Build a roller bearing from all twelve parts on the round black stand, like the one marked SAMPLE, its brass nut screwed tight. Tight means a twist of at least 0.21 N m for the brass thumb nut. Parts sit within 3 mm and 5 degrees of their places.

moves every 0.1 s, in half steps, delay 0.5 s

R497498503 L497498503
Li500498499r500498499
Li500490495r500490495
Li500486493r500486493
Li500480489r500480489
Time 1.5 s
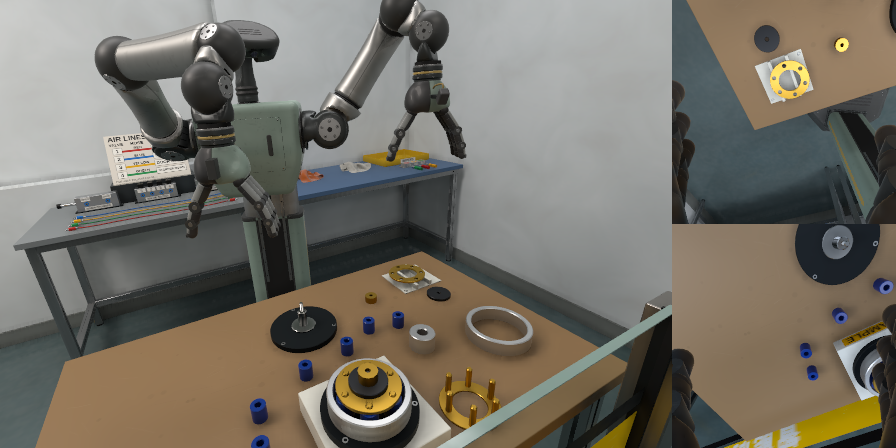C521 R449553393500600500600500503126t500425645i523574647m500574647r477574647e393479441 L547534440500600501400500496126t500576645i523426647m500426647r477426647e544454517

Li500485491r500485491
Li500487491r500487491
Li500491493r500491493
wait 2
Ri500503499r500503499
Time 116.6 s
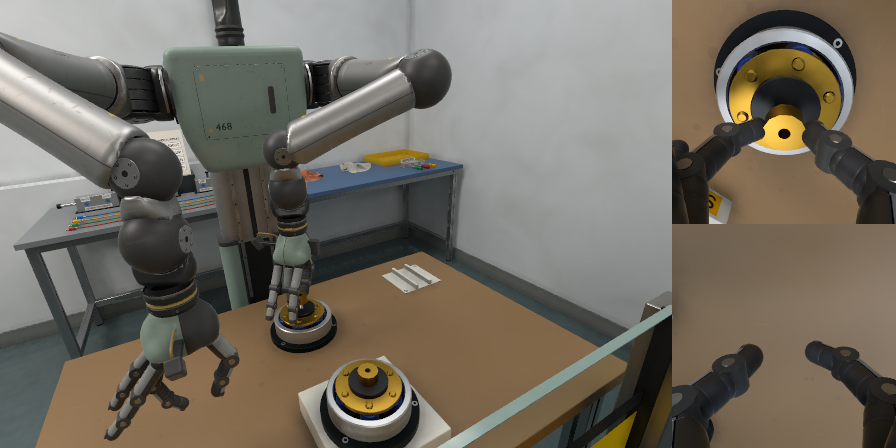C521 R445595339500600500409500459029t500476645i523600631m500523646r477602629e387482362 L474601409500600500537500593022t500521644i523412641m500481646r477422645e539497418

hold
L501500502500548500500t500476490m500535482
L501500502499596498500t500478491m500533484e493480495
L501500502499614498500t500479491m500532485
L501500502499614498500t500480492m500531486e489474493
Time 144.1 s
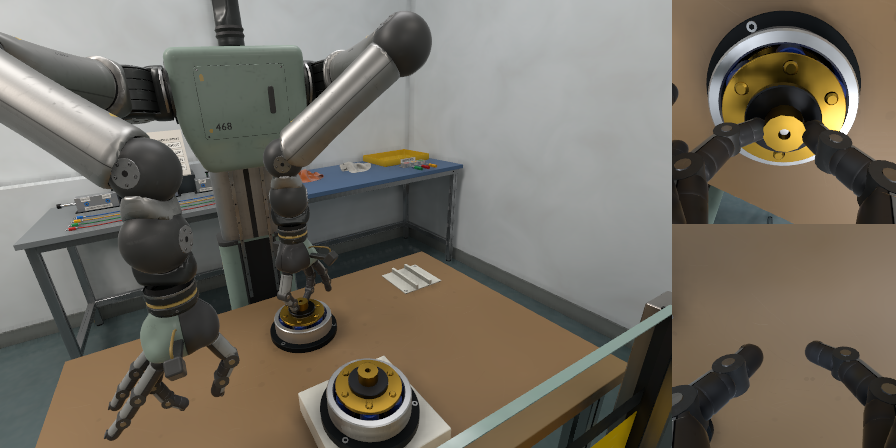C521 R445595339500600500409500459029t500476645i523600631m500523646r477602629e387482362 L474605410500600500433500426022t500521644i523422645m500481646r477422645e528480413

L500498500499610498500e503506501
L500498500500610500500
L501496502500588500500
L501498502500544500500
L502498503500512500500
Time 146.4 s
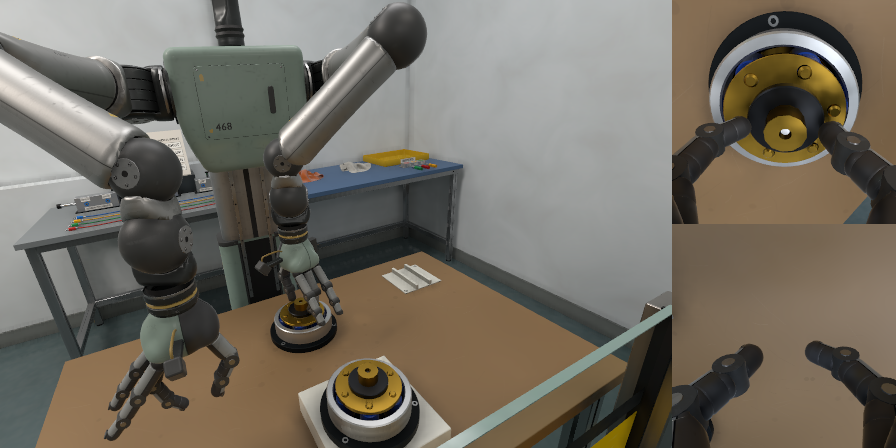C521 R445595339500600500409500459029t500476645i523600631m500523646r477602629e387482362 L474605409500600500431500572048t500534645i523404635m500468646r477402633e527479413

L499486503
L499466503
L517446509500490500500i500496496
L546436520500472500500
L575440531498456501500
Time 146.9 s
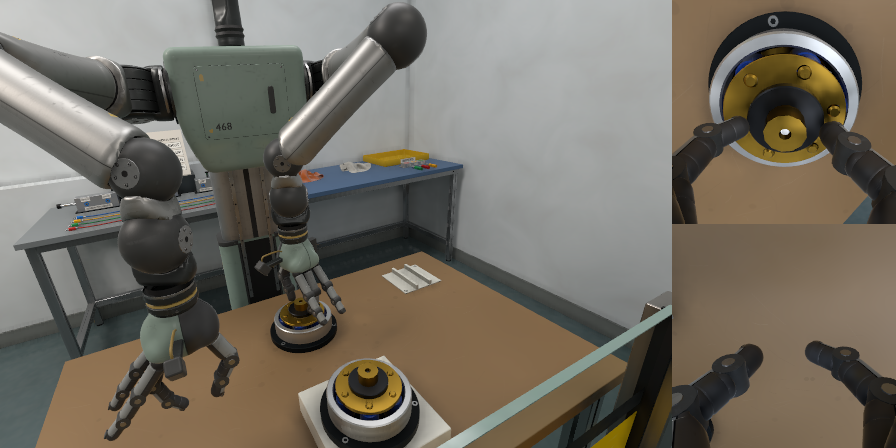C521 R445595339500600500409500459029t500476645i523600631m500523646r477602629e387482362 L474605410500600500431500572049t500535644i523402633m500468646r477397629e527479413

L601452539500446500500e609474574
L611466545500444500500i500496496e632516593
L617474548500442500500e636532613
L612484547501442502500e617540624
L606490541500442500500e594536624
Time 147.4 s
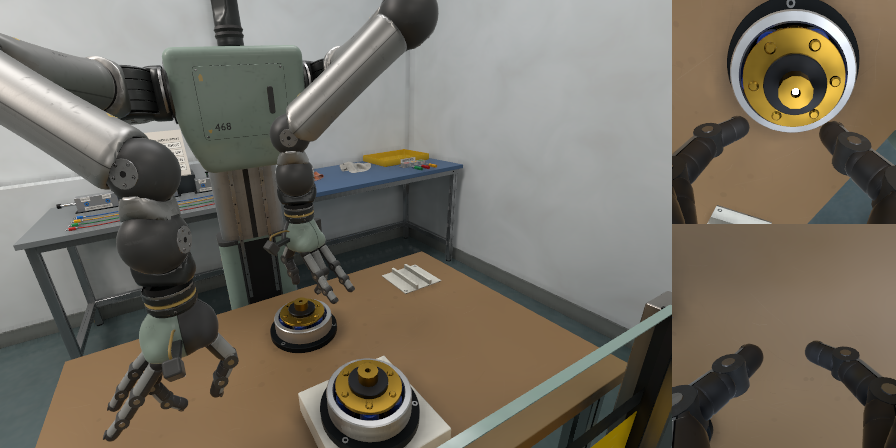C521 R445595339500600500409500459029t500476645i523600631m500523646r477602629e387482362 L483591413500600499418500558049t500535644i523402633m500468646r477397629e538468421

L590494536502442499500i500496496e570540610
L563496526502444499500e543530579
L537500516502456499500
L515500505499478498500
hold
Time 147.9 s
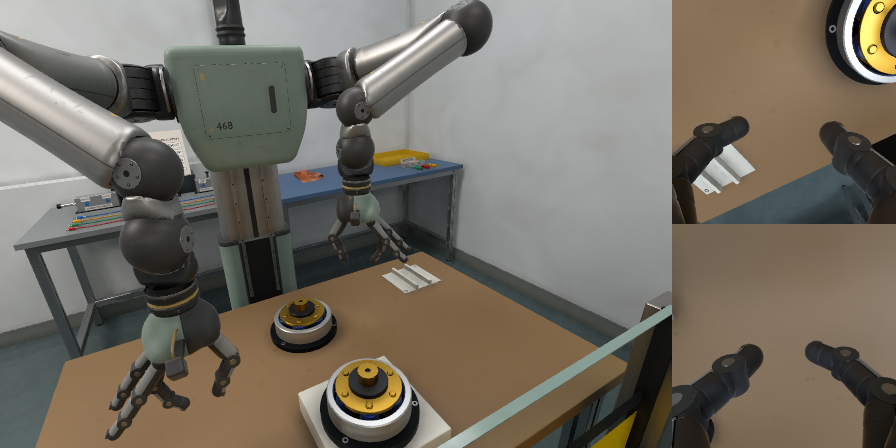C521 R446595339500600500409500459029t500476645i523600631m500523646r477602629e387482362 L513585424499600499400499507049t500535644i523402633m500468646r477397629e571475452

Li500496496
hold
hold
hold
L497498502
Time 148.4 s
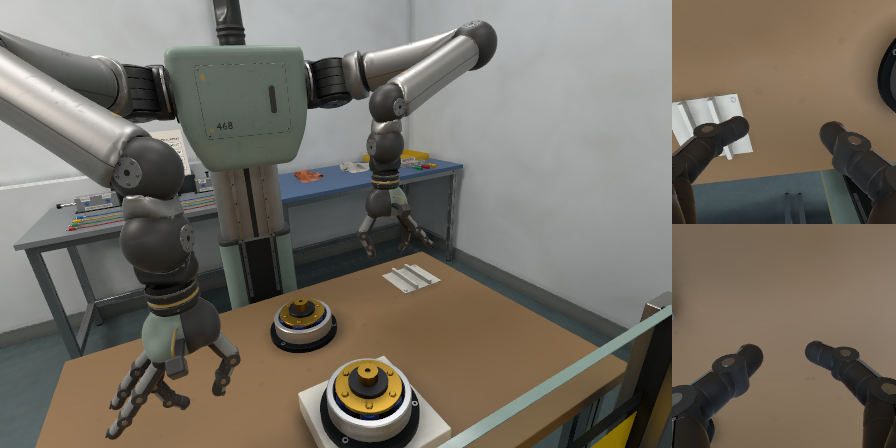C521 R446595339500600500409500459029t500476645i523600631m500523646r477602629e387482362 L523585427500600500403500476049t500535644i523402634m500468646r477397629e577479465

Li500496497
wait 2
L498498501i500496496
hold
Li500496497
Li500497498
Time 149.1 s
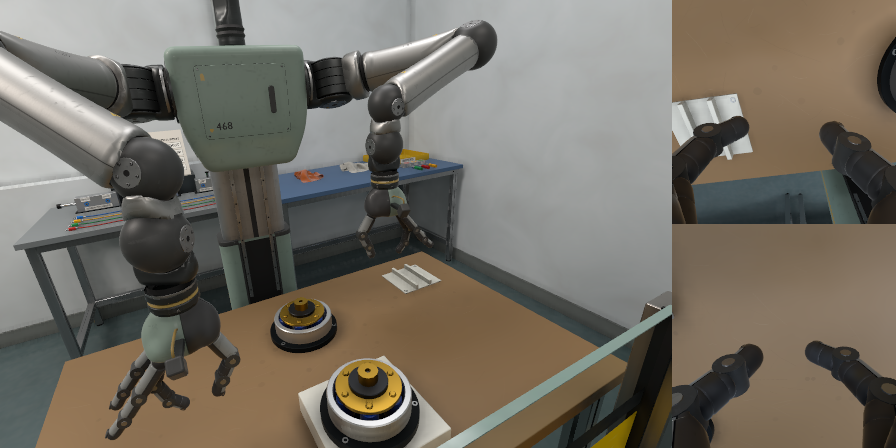C521 R445595339500600500409500459029t500476645i523600631m500523646r477602629e387482362 L523585427500600500403500476049t500535644i523402633m500468646r477397629e577479464

Li500497497
hold
Li500498498
hold
hold
hold
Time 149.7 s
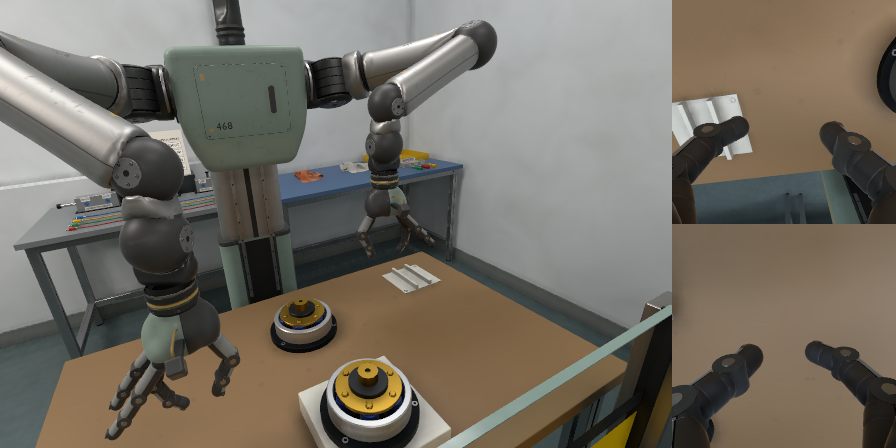C521 R445595339500600500409500459029t500476645i523600631m500523646r477602629e387482362 L523585427500600500403500476049t500535644i523398630m500468646r477397629e577479464

hold
hold
hold
hold
hold
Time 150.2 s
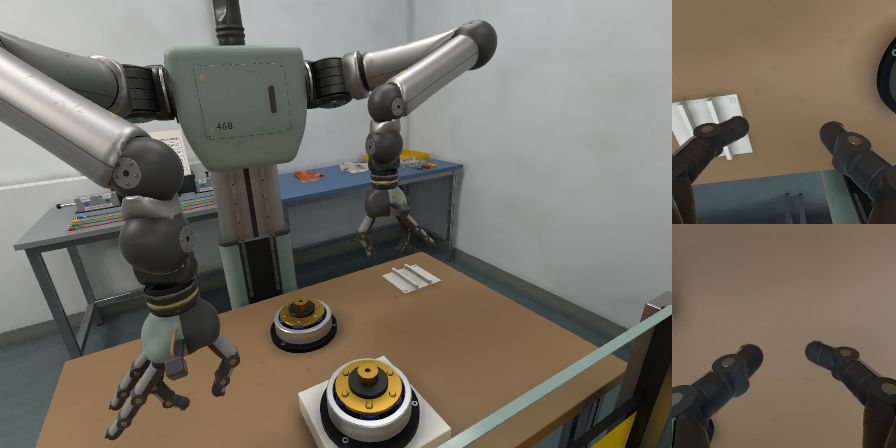C521 R445595339500600500409500459029t500476645i523600631m500523646r477602629e387482362 L523585427500600500403500476049t500535644i523399631m500468646r477397629e577479464

hold
hold
hold
hold
hold
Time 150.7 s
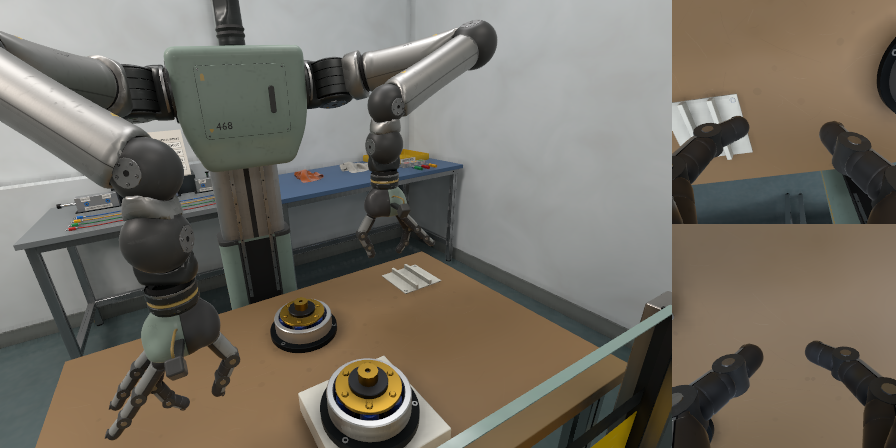C521 R445595339500600500409500459029t500476645i523600631m500523646r477602629e387482362 L523585427500600500403500476049t500535644i523399631m500468646r477397629e577479464

done
